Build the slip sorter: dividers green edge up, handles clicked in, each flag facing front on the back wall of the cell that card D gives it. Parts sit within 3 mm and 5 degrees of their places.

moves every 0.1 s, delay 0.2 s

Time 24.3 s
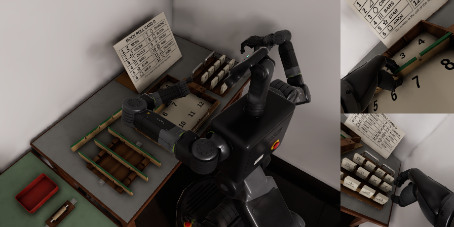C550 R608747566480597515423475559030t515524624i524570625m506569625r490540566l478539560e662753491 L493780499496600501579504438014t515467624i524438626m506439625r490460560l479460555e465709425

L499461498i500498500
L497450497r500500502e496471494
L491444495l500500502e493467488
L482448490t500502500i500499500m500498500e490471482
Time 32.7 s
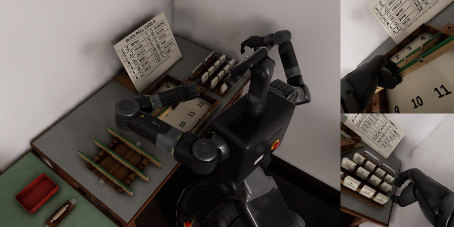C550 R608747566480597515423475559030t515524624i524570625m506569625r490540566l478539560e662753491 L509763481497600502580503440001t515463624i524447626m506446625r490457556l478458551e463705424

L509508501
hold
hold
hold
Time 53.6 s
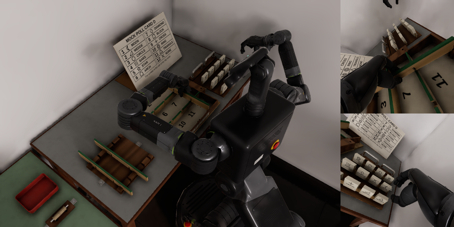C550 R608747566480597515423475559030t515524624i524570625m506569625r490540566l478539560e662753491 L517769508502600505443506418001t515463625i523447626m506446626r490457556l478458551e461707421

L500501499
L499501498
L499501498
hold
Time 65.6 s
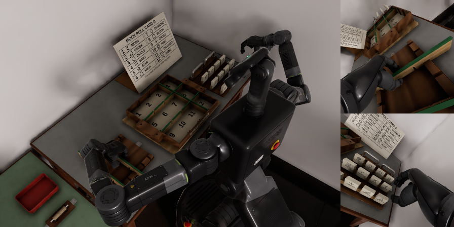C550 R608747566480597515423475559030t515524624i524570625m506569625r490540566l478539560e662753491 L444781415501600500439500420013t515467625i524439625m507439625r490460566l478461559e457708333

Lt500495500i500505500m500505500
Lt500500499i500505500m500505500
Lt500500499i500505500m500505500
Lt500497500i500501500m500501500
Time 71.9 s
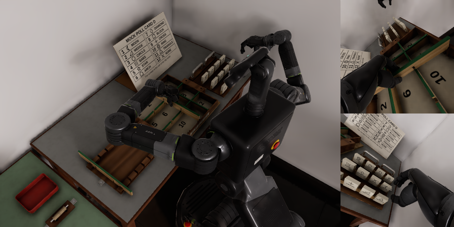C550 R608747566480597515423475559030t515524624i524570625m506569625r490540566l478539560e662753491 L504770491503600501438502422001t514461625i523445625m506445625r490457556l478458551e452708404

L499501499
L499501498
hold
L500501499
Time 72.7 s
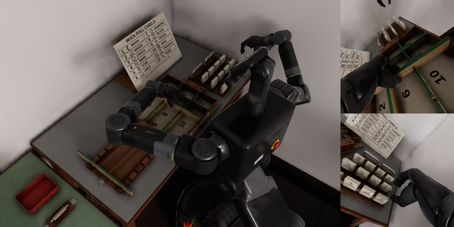C550 R608747566480597515423475559030t515524624i524570625m506569625r490540566l478539560e662753491 L504771491503600501438502422001t514462625i523445625m506445625r490457556l478458551e452709404

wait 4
L500501499
L500503499500500501500
L500504499
L500504499
L499504499
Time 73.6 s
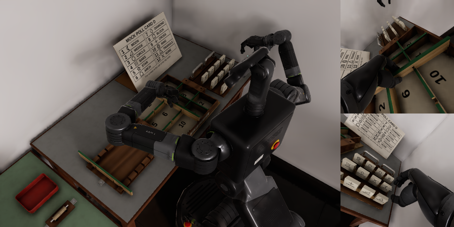C550 R608747566480597515423475559030t515524624i524570625m506569625r490540566l478539560e662753491 L504772491502600500438502422001t514462625i523445625m506445625r490457556l478458551e453709405

L499505499t499487495m500506497
L500504499e501499503
L500504499
L500504499
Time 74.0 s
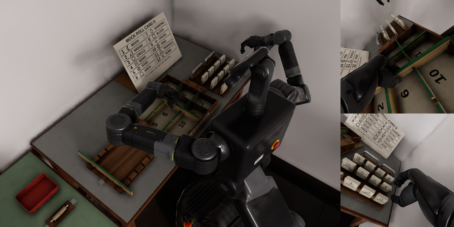C550 R608747566480597515423475559030t515524624i524570625m506569625r490540566l478539560e662753491 L504774491502600500438502422001t514462624i523445625m507445625r490457556l478458551e453710405

L499505499
L500505499
L500504499
L500504499
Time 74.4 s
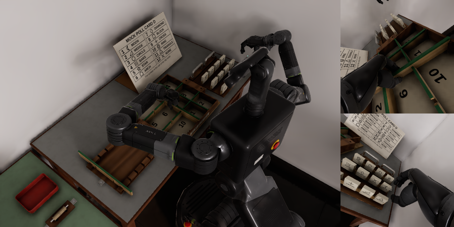C550 R608747566480597515423475559030t515524624i524570625m506569625r490540566l478539560e662753491 L504777491502600500438502422001t514462624i523445625m507445625r490457556l478458551e453710405

L499504499
L500505499
L500505499
hold
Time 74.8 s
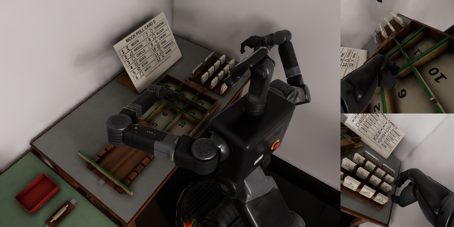C550 R608747566480597515423475559030t515524624i524570625m506569625r490540566l478539560e662753491 L504779491502600501438502422001t514462624i523445625m507445625r490457556l478458551e453712405

hold
L500500499499500500500t500490497i499505498m499505498
Lt500497499i500502499m500502499
Lt500501500i500499500m500499500
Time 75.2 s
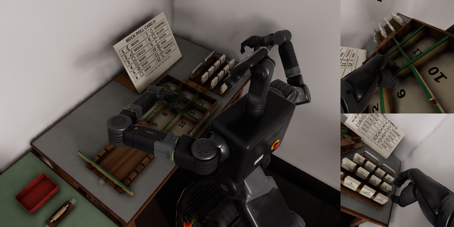C550 R608747566480597515423475559030t515524624i524570625m506569625r490540566l478539560e662753491 L504779491502600500438501422002t514462624i523445625m506445625r490457556l478458551e453712405

Lt500501500i500498500
Lt500502500i500498500m500498500
Lt500502500i500497500m500497500
Lt500505500i500495500m500494500r500501501l500501501
L499499499r500500503l500500503
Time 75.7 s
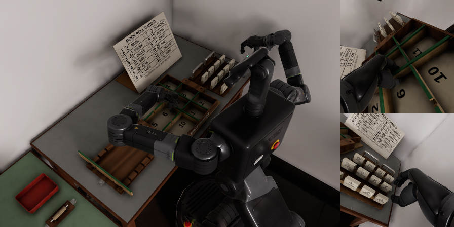C550 R608747566480597515423475559030t515524624i524570625m506569625r490540566l478539560e662753491 L504780491502600500438501422006t514464625i524443625m507443625r490457556l478458551e453712406

Lt501503500r500502506l500501504
Lr500501503l501502506
L500497499t501502500i500498500m500498500r500503504
L500488499t500503500i500497500m500497500r500502504l500501502
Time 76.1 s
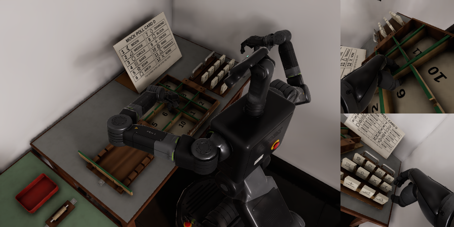C550 R608747566480597515423475559030t515524624i524570625m506569625r490540566l478539560e662753491 L504780491502600500438501422015t514468625i523438625m507438625r490458560l478459554e453712406

L500475499l500500502
L499460498e497478495
L497450496t500502500i500498500m500498500r500499501e497472494
L491447488r500499501
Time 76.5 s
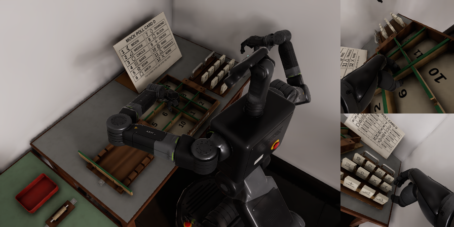C550 R608747566480597515423475559030t515524624i524570625m506569625r490540566l478539560e662753491 L504774491502600500438501422021t515471625i523436625m507435625r490461564l478460558e452708405

L484451479500500500500
L474463469r500500501l501501501
L468475462e489492455
L464488457e491497451
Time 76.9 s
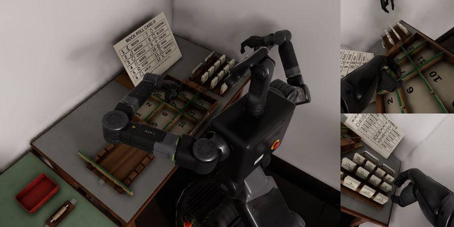C550 R608747566480597515423475559030t515524624i524570625m506569625r490540566l478539560e662753491 L500754486502600500438501422024t515472625i523434625m507434625r490460565l478460559e449699395

L463495455
L463500455
L463500455500499501500
L463499455
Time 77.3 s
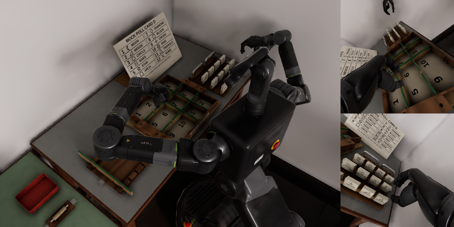C550 R608747566480597515423475559030t515524624i524570625m506569625r490540566l478539560e662753491 L484750466502600500438501422024t515473625i524434625m507434625r490460566l479461560e447700374

L462500454e506504450
L462500454499500500500e509501453
L463500455
L463499456
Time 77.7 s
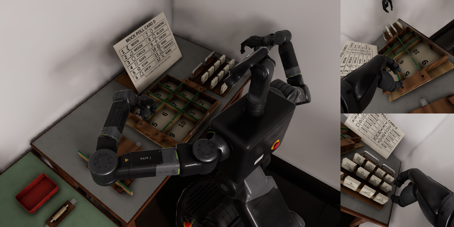C550 R608747566480597515423475559030t515524624i524570625m506569625r490540566l478539560e662753491 L469750448501600501439501421024t515473625i524434625m507434625r490460566l479461560e449702354

L462500455
L462500456
L463500456
L463500456499499501500
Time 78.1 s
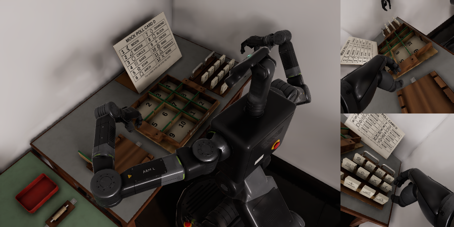C550 R608747566480597515423475559030t515524624i524570625m506569625r490540566l478539560e662753491 L457749433501600501439501421024t515473625i524434625m507434625r490460566l479461560e454703339

L463500456
L463502456
L464506457
L467515461
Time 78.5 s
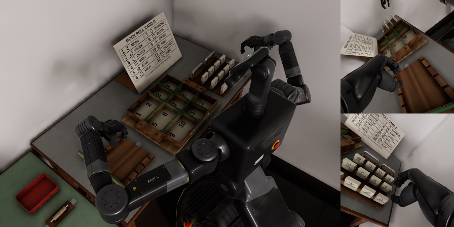C550 R608747566480597515423475559030t515524624i524570625m506569625r490540566l478539560e662753491 L442750415500600500439500420024t515473625i524434625m507434625r490460566l479461560e460704329

L472523468
L481531478
L488533487
L495529494
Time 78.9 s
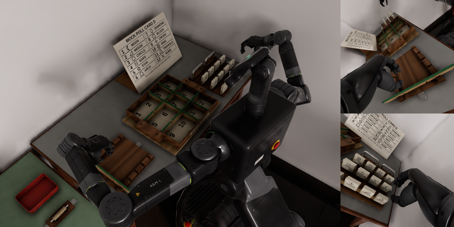C550 R608747566480597515423475558030t515524624i524570625m506569625r490540566l478539560e662753491 L430756400501600500439501420024t515473625i524434625m507434625r490460566l479461560e462705326

L498521498
L500512500
hold
hold
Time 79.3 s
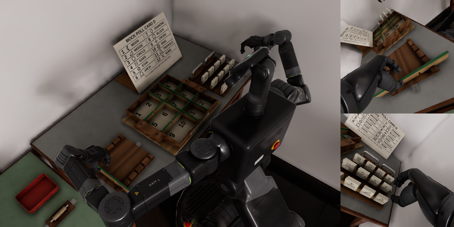C550 R608747566480597515423475558030t515524624i524570625m506569625r490540566l478539560e662753491 L428767398501600500439500421024t515473625i524434625m507434625r490460566l479461560e461706326

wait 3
L500499501
L500499502
hold
hold
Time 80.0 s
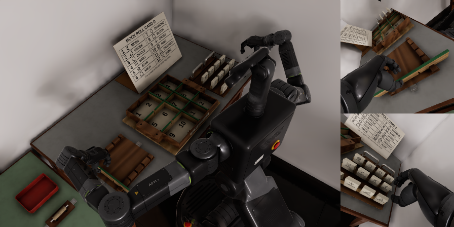C550 R608747566480597515423475558030t515524624i524570625m506569625r490540566l478539560e662753491 L428768398500600500439500420024t515473625i524434625m507434625r490460566l479461560e461706326

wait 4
L499508500t500499500i500501500m500501500
L499518500
L500526500
L500527501
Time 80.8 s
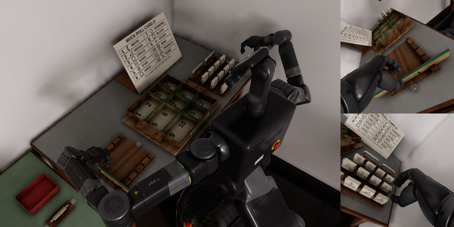C550 R608747566480597515423475558030t515524624i524570625m506569625r490540566l478539560e662753491 L428772398500600500439500420022t515472625i523435625m507434625r490460566l479461560e461706327

L500524501
L500518500
L500509500
hold
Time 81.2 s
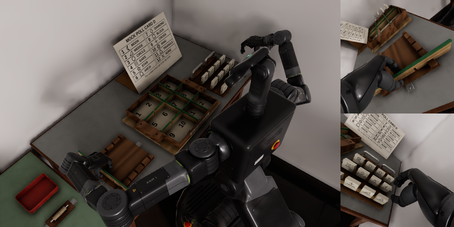C550 R608747566480597515423475559030t515524624i524570625m506569625r490540566l478539560e662753491 L428781398500600500439500420022t515472625i523435625m507434625r490460566l479461560e460708329

hold
Lt500497500i500502500m500503500
Lt500494500i500504500m500505500
Li500504500m500505500
Lt500494500i500504500m500505500
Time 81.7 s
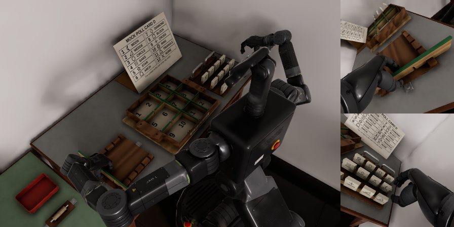C550 R608747566480597515423475558030t515524624i524570625m506569625r490540566l478539560e662753491 L428781398500600500439500420017t515469625i524437625m507437625r490460566l479461560e460708329

Lt500495500i500505500m500505500
Lt500495500m500505500
Lt500494500i500505500m500505500
Lt500499500i500505500m500505500
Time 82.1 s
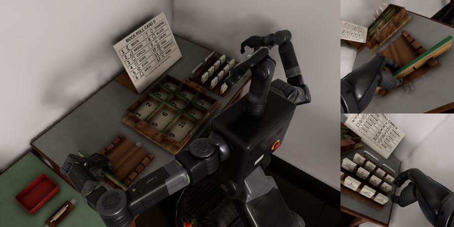C550 R608747566480597515423475558030t515524624i524570625m506569625r490540566l478539560e662753491 L428781398500600500439500420006t515463625i524442625m507443625r490460566l479461560e460708329

Lt500500499i500505500m499501499
Lt500493498i500501500m499502499
Lt501486496i499501499m499503498r500499498l500499498
Lt502482495i499504498m500506498r500500497l501500497
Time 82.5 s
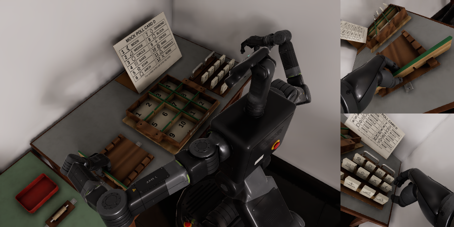C550 R608747566480597515423475559030t515524624i524570625m506569625r490540566l478539560e662753491 L428781398500600500439500420004t515464625i524445626m506445625r490460566l479461560e460708329

Li499506497m500507496l501500497
L500500501r500500497l501500497
Lm499508496r500500497
Lr500500497l500500498
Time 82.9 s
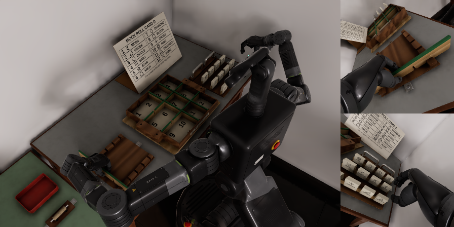C550 R608747566480597515423475558030t515524624i524570625m506569625r490540566l478539560e662753491 L428781398500600500439500420001t515461625i524444625m507445626r490460563l479461557e460708329

Li498506498m499507497r500500497l500500498
hold
L500494501r500499497l500499498
L500484501
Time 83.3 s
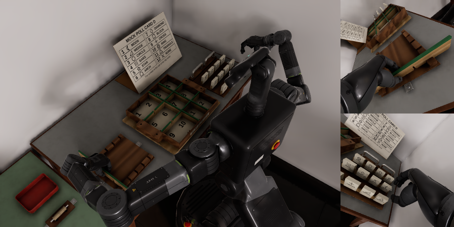C550 R608747566480597515423475558030t515524624i524570625m506569625r490540566l478539560e662753491 L428781398500600500439500420001t515461625i524444625m506445625r490460559l479460554e460708329

L502469503
L506457507t501485495r500499499l500499498
L513454515
L521461526
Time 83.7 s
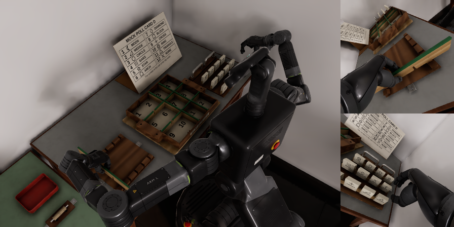C550 R608747566480597515423475559030t515524624i524570625m506569625r490540566l478539560e662753491 L429771399500600500439500420001t515461625i523444625m506445626r490459557l478459552e461706327

L529473535r499499499
L534484541501500499500
L535493543
L536498543
